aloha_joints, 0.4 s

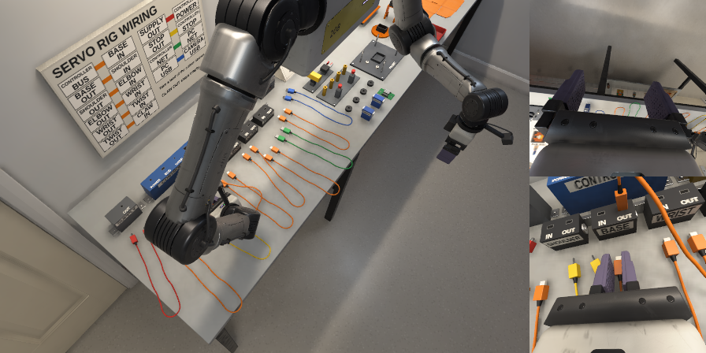R joints 7 51 -97 87 79 -64 40, -89 -329 805, -88 5 -47, 6 100 0, 15. L joints 11 25 -32 104 27 -99 36, 403 198 944, 0 0 -100, 0 -100 0, 94. Torso joints 571. Base. Camera 339 -601 1760, -32 40 -86, 79 61 0
[0.184, 0.431, -0.564, 1.823, 0.468, -1.732, 0.621, 1.00, 0.123, 0.882, -1.695, 1.514, 1.387, -1.121, 0.705, 0.16, 0.571, 0.000, 0.000, 0.000]

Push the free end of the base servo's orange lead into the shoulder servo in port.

[0.184, 0.432, -0.563, 1.823, 0.468, -1.732, 0.621, 1.00, 0.101, 1.035, -1.710, 1.815, 1.093, -1.012, 0.952, 0.00, 0.571, 0.000, 0.000, 0.000]
